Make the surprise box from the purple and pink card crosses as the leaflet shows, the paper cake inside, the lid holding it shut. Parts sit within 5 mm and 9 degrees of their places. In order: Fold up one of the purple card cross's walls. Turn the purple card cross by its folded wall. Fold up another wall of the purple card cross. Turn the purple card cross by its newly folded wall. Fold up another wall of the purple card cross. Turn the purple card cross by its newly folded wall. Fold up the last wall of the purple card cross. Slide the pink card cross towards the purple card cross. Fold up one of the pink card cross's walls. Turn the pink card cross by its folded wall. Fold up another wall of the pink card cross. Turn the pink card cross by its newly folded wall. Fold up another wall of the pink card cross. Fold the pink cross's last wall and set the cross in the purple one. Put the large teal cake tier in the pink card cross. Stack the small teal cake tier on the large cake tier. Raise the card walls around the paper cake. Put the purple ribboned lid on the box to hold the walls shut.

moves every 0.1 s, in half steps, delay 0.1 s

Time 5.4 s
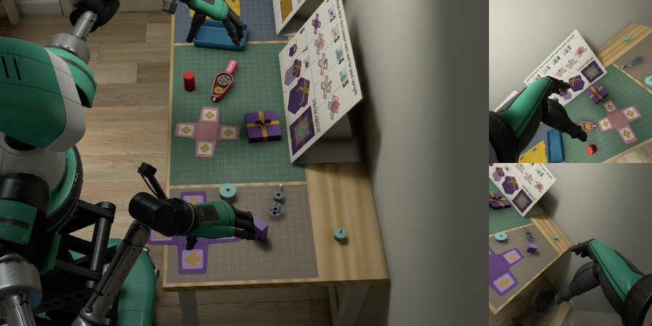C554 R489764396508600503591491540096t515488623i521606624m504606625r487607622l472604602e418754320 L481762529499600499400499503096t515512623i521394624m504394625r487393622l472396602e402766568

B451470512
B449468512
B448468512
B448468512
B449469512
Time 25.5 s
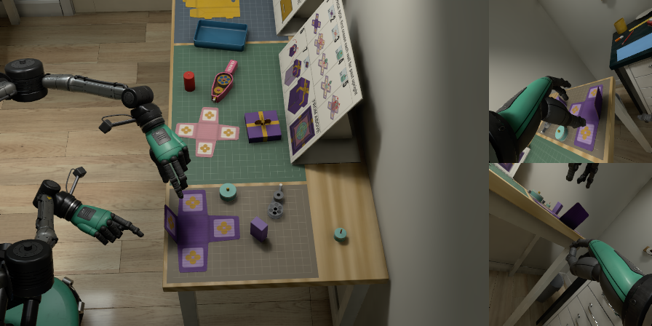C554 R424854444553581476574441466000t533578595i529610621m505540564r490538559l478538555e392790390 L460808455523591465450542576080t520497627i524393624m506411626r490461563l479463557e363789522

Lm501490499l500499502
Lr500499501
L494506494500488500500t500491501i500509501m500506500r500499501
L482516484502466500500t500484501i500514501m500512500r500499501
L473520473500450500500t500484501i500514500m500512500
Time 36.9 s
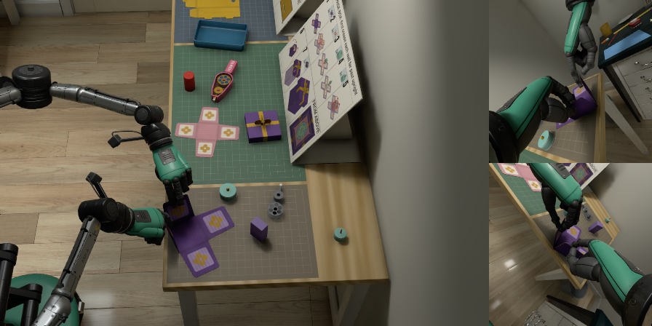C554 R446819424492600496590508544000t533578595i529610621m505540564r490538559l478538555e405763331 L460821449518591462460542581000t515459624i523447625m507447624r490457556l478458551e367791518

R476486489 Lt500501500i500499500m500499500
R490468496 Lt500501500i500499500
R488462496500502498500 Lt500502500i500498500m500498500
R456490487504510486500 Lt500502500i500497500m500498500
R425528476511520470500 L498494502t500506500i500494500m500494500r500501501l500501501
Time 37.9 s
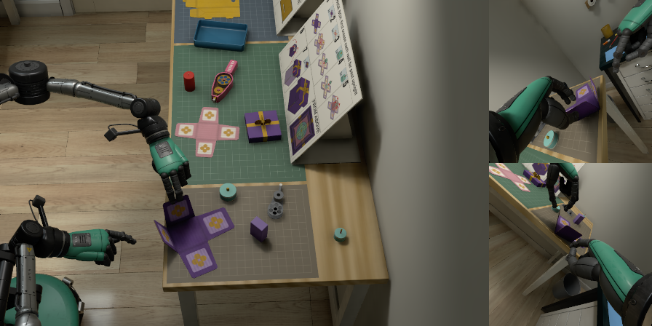C554 R424829418528596505594472519000t533578595i529610621m505540564r490538559l478538555e403771327 L459815451519591463458542580023t515472624i523434625m507434625r490459561l478459555e364789521

R490564518503518474500e502558570 L473488481500458500500l501501503
R496554514501514480500 L473490477500454500500r500500502
R496552512501512480500 L473490475500454500500r500499501l500500501
R498544512500510484500 L477494473500454500500
R498532512500508488500e487540530 L483494474500450500500
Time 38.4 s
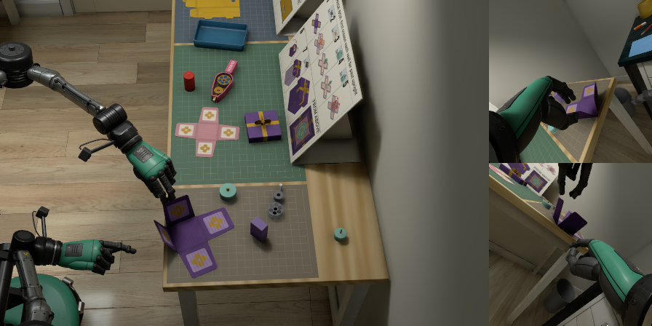C554 R422847422552586502586448502000t533578595i529610621m505540564r490538559l478538555e404788345 L452812447531591473431541560025t515473624i523433625m507433625r490460566l479461559e355781528

R498526508498506490500e485538522 L487494474500448498500
R498522506498506492500e486536516 L489494472498446498500
R500514504500504494500 L495498466500440498500
L501504460500432498500
R500500500 L505508456500428500500
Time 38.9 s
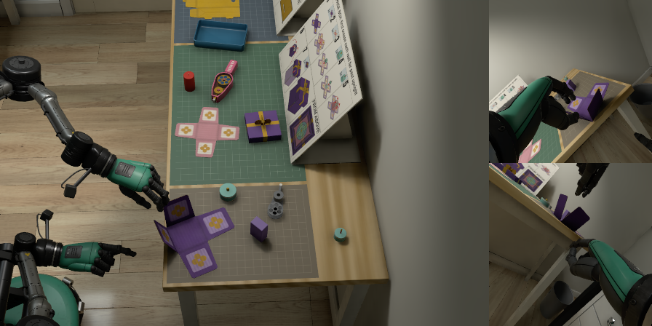C554 R421853424559581498581441497000t533578595i529610621m505540564r490538559l478538555e400797351 L449811440541591490412542522025t515473624i523433625m507433625r490460566l478461559e361791522

L507512454500430500500
L507512456502436500500
L507514462502444502500e559520392
L505510472502460502500
L503508482502474500500
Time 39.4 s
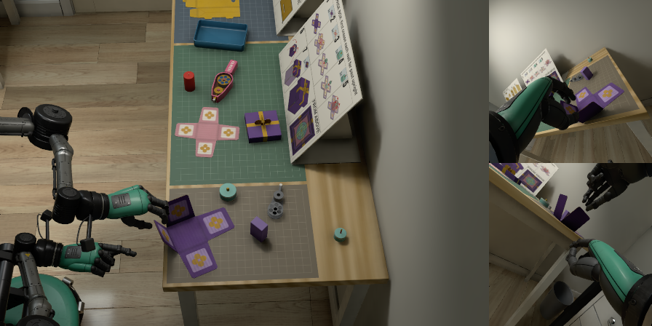C554 R421853424559581498581441497000t533578595i529610621m505540564r490538559l478538555e400797351 L451814430540591513415542469025t515473624i523433625m507433625r490460566l478461559e380805493

L500504492
L500502496500496500500
hold
hold
hold
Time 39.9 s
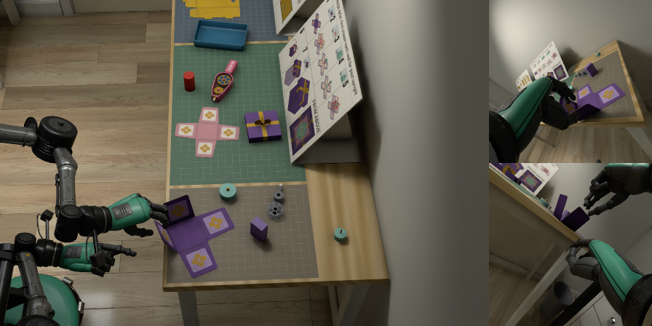C554 R421853424559581498581441497000t533578595i529610621m505540564r490538559l478538555e400797351 L451815427538591518419542460025t515473624i523433625m507433625r490460566l478461559e383805486

L502506502t500498500i500502500m500502500
L504512502t501497500i500501500m500501500
L506520502t501486497i499505499m499506498r500500498l500500498
L506524502t500501500i500499500m500500501r500501500l501500500
L506522502t501492498i500504499m500504499r500500499l501500499
L504516500500502500500t500505502i501499501m500499501r500500501l500500501
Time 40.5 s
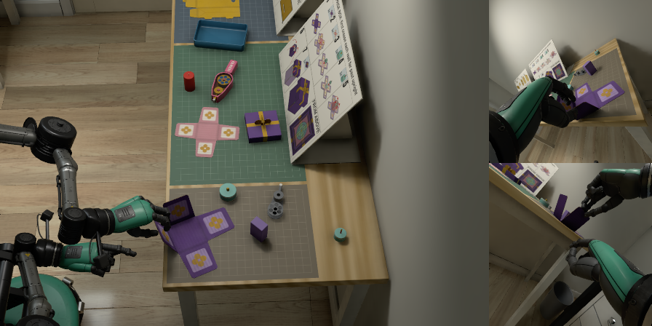C554 R421853424559581498581441497000t533578595i529610621m505540564r490538559l478538555e400797351 L452818428538591518419542460014t516465623i523436624m506437624r490460565l478461558e382806486

L502508500t500498499i500501500m500502499
Lt499505501i500499501m500498501l500500501
L500500500
Lt500501501i500501500m500501501
Lt500497501i500505500m500504500
Lm500505500
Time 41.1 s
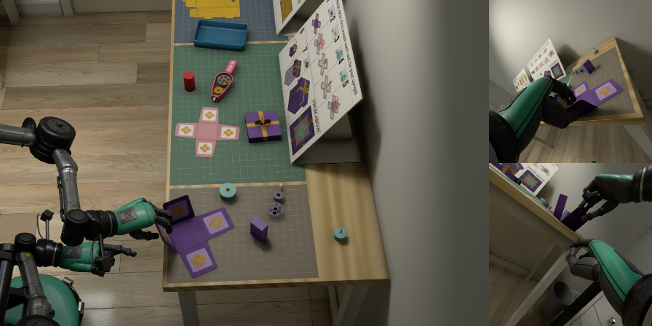C554 R421853424559581498581441497000t533578595i529610621m505540564r490538559l478538555e400797351 L453821428538591518419542460018t515469624i523436625m506436625r490460566l479461559e381807487

Lt500496500i500504500m500505500
Lt500495500i500505500m500505500
Lt500495500i500505500m500505500
Lt500495500i500505500m500505500
Lt500495500i500505500m500505500
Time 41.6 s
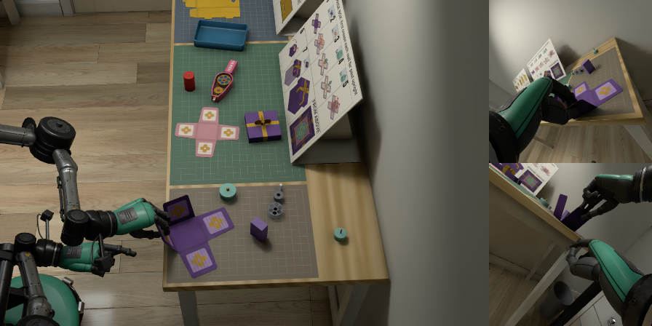C554 R421853424559581498581441497000t533578595i529610621m505540564r490538559l478538555e400797351 L453821428538591518419542460004t515463625i524444626m506444625r490460566l479461559e381807487

Lt500499500i500501500m500501500
Lt501485494i498507497m499507496r500500499l500500499
Lt504470485i497513493m499513491r500500497l501500497
Lt505463478i496518491m498518489
Lm497517489r500500497l501499497
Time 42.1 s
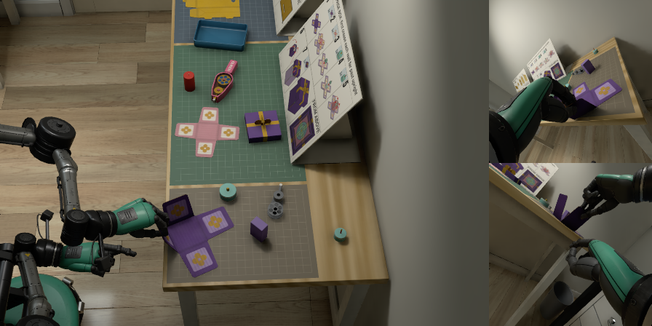C554 R421853424559581498581441497000t533578595i529610621m505540564r490538559l478538555e400797351 L453821428538591518419542460000t515458624i524448625m507447625r490460565l479461558e382807487

L498498500500502500500t504467482m496516491r500500497
R498498506500504500500 L496496506500510500500t504473486i498515493m497514492r500500497l500500498
R498498510500510500500e490520512 L496494514500522500500t503476489i499514494m499512494r500500497l500500498
L493496528500542500500t503479490i499513494m498511494r500500497l500500498
R500500504 L491496538500558500500t501480491i498511495l500499498e447468613
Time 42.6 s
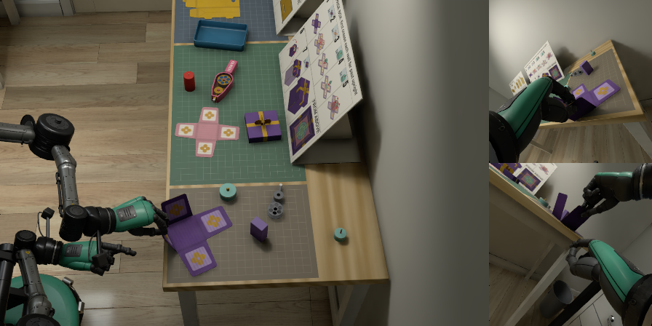C554 R421853425559581496581441494000t533578595i529610621m505540564r490538559l478538555e399798352 L453820429540591515416542467000t516458624i523447625m509448625r490460560l479460554e380807491

L495498542500568500500t501481492i497510496m498510495r500499498l500499498e433450624
R500500500 L499498542500572502500t502482493i497509497
L503498544500574502500t502483493m500509496l500499499
L507498542500572500500r499499499
L511496534498562500500i499509496e463430551
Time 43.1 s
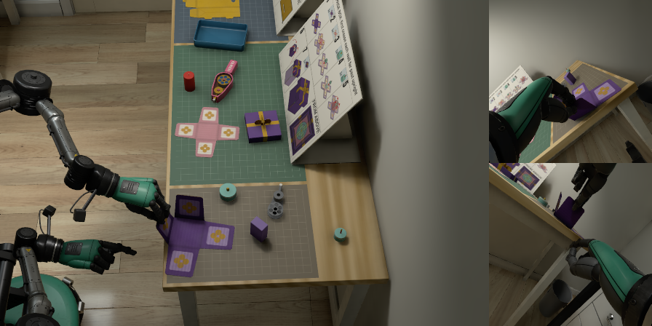C554 R421853425559581495580441494000t533578595i529610621m505540564r490538559l478538555e399799353 L452821438540591492411541520000t515459624i523447625m507448625r491459557l479459552e363794519

L513498528498550500500t502483493r499499499e485434532
L515498524498544500500i498508497m500508496r500498499
L517498522498540500500
L519496521498536500500t502484494
L517498518500534500500
